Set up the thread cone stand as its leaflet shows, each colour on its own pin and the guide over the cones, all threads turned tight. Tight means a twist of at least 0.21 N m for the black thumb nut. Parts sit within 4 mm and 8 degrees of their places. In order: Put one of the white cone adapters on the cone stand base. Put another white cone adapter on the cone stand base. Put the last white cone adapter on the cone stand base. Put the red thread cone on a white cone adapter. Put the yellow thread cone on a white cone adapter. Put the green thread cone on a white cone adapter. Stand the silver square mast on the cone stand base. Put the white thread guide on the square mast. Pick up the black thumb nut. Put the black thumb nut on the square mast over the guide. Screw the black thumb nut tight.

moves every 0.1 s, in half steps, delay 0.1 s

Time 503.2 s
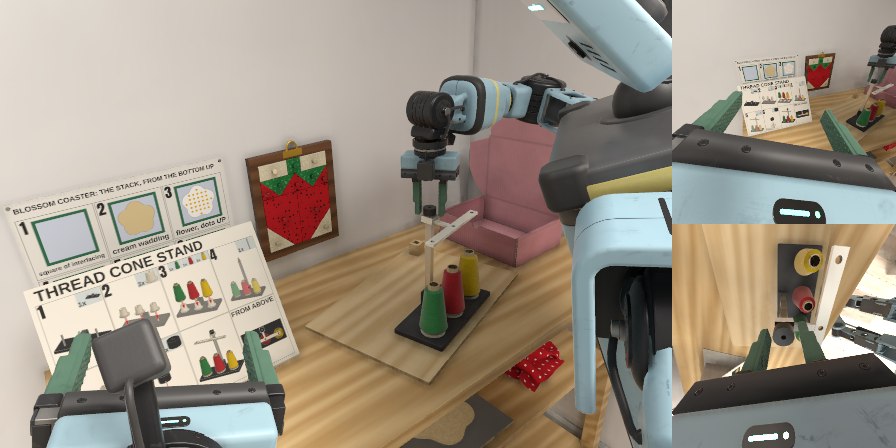C524 R543596470500600500591500459044e610547506 L463554317469507595592528528110e533605250

R500500500500494500500
R500500500500462500500
R500500500501426501500
R500500500501402501500e500500500
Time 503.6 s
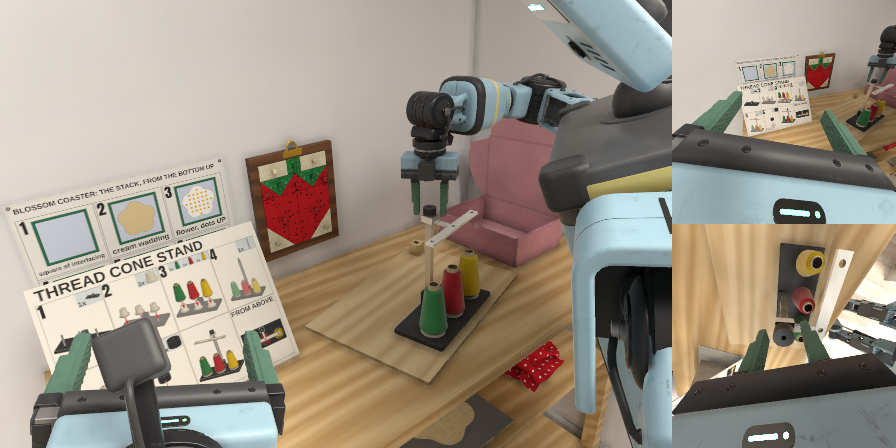C524 R543596470500600500595500470044e610547506 L463554317469507595592528528110e533605250

R500500500500394500500
R499500499500392500500
R500502500500390500500
R500500500500390500500e500500500
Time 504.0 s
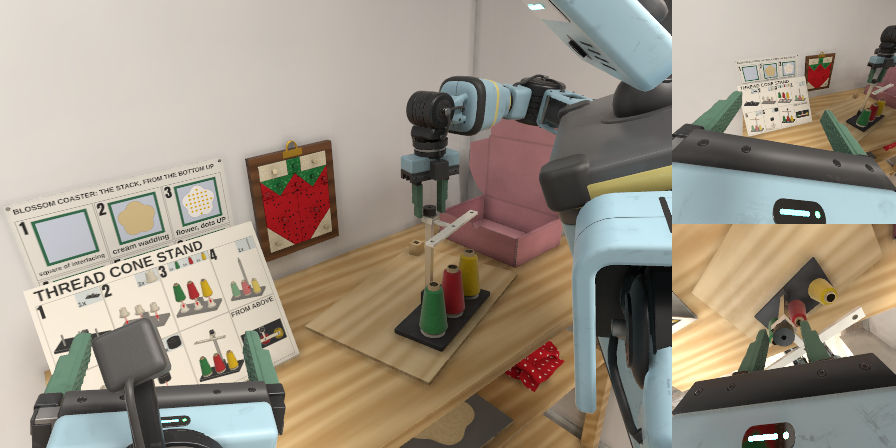C524 R543596470500600500589500545044e610548506 L463554317468507595592528528110e533605250

R500500500500392500500
R500498500499392501500
R500502500499390501500
R500500500500390500500e501500501
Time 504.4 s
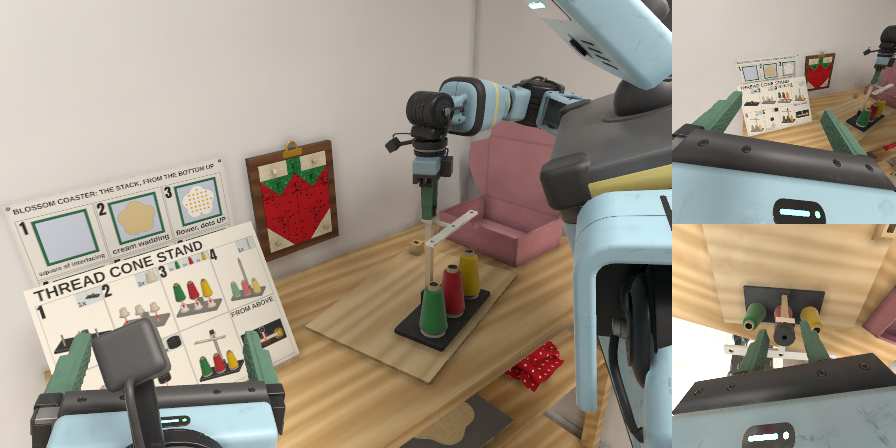C524 R543596470500600500528500596044e610549506 L463554317468507595592528528110e533604250

R500500500500392500500
R500498500500392500500
R500500500500390500500
R500502500499390501500e500504500
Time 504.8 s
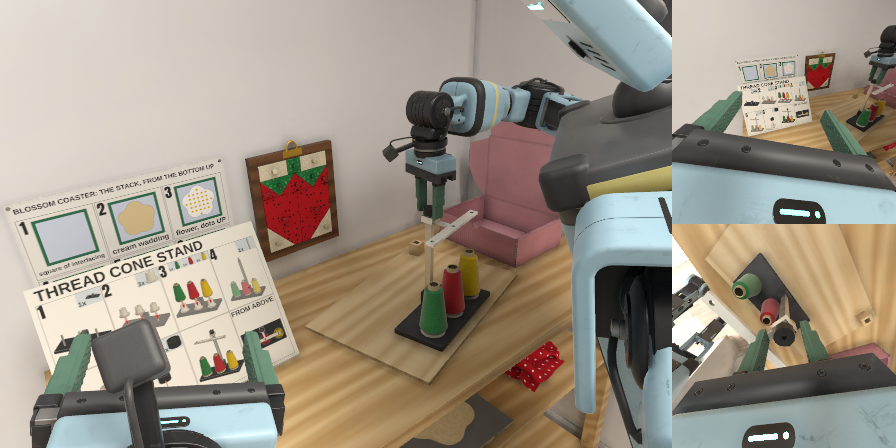C524 R543595470500600500449500586044e610550506 L463554317468507595592528528110e533605250

R500500500499390501500
R500498500500392503500
R500500500501392501500e500500500
R500502500500390500500
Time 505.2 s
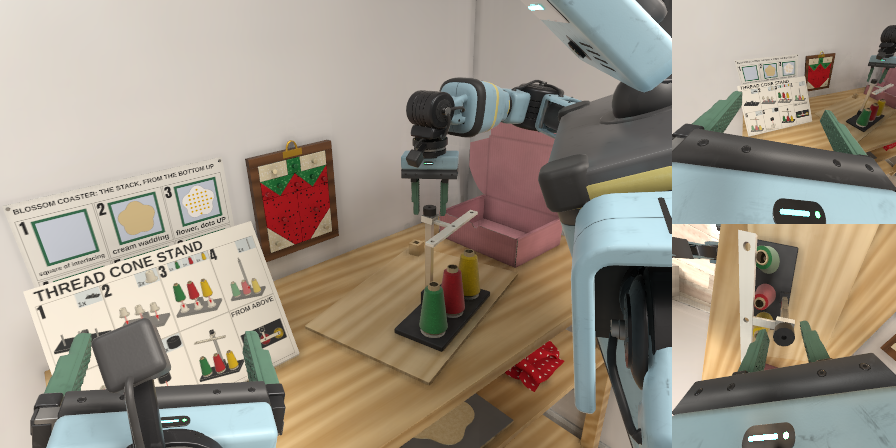C524 R543595470500600500402500520044e610551506 L463554317469507595592528528110e533605250

R500500500500390500500
R500500500500390500500
R500500500500390500500e500498500
R500500500500392500500
